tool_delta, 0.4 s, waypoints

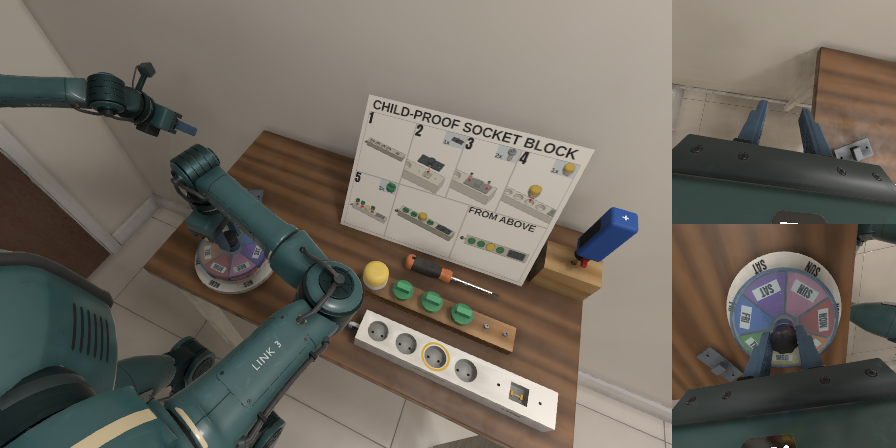R -230 615 398, 0 100 0, -39 0 -92, 31. L -385 567 695, 28 81 52, 88 0 -48, 42. Base. Camera 692, -1 82 57, 100 1 0

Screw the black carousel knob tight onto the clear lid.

R499500500500500494516 L500500500 B500500500
